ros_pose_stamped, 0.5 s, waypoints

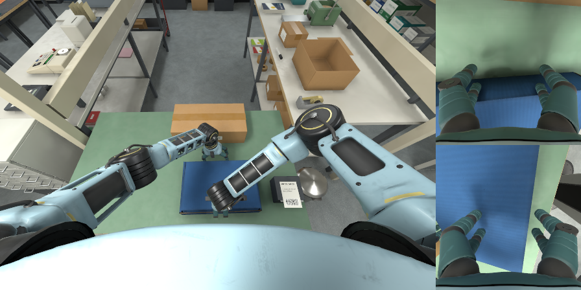R 249 -9 111, 12 0 -99, -99 -2 -12, 85, tips 18 -51 131, 19 50 131, -19 50 131, -19 -50 131. L 476 10 54, -1 -14 -99, 2 -99 14, 100, tips 19 58 131, 19 -58 131, -19 -58 132, -19 58 132. Base. Head 0 60. Camera 121 0 803, 50 0 -87, 0 -100 0
right_pose: {position: {x: 0.2490, y: -0.0091, z: 0.1110}, orientation: {x: -0.714, y: 0.698, z: -0.042, w: 0.043}}
right_gripper: {position: 0.0845}
right_thumb: {thumb_x: 0.0185, thumb_y: -0.0505, thumb_z: 0.1313}
right_index: {index_x: 0.0186, index_y: 0.0502, index_z: 0.1311}
right_middle: {middle_x: -0.0186, middle_y: 0.0505, middle_z: 0.1309}
right_ring: {ring_x: -0.0186, ring_y: -0.0503, ring_z: 0.1311}
left_pose: {position: {x: 0.4758, y: 0.0104, z: 0.0545}, orientation: {x: 0.997, y: 0.012, z: -0.004, w: 0.071}}
left_gripper: {position: 0.0998}
left_thumb: {thumb_x: 0.0189, thumb_y: 0.0577, thumb_z: 0.1312}
left_index: {index_x: 0.0186, index_y: -0.0583, index_z: 0.1312}
left_middle: {middle_x: -0.0186, middle_y: -0.0583, middle_z: 0.1316}
left_ring: {ring_x: -0.0186, ring_y: 0.0584, ring_z: 0.1316}
base: {forward: 0.0000, left: 0.0000, turn_left: 0.000}
head: {pan: 0.000, tilt: 1.050}

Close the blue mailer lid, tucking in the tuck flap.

right_pose: {position: {x: 0.2810, y: -0.0091, z: 0.1230}, orientation: {x: -0.715, y: 0.699, z: -0.020, w: 0.022}}
right_gripper: {position: 0.0842}
right_thumb: {thumb_x: 0.0185, thumb_y: -0.0507, thumb_z: 0.1313}
right_index: {index_x: 0.0186, index_y: 0.0502, index_z: 0.1310}
left_pose: {position: {x: 0.4757, y: 0.0093, z: 0.0541}, orientation: {x: 0.998, y: 0.016, z: -0.005, w: 0.068}}
left_gripper: {position: 0.0997}
left_thumb: {thumb_x: 0.0188, thumb_y: 0.0569, thumb_z: 0.1312}
left_index: {index_x: 0.0186, index_y: -0.0582, index_z: 0.1312}
left_middle: {middle_x: -0.0186, middle_y: -0.0579, middle_z: 0.1308}
left_ring: {ring_x: -0.0186, ring_y: 0.0584, ring_z: 0.1307}
base: {forward: -0.0003, left: -0.0002, turn_left: 0.000}
head: {pan: -0.002, tilt: 1.049}
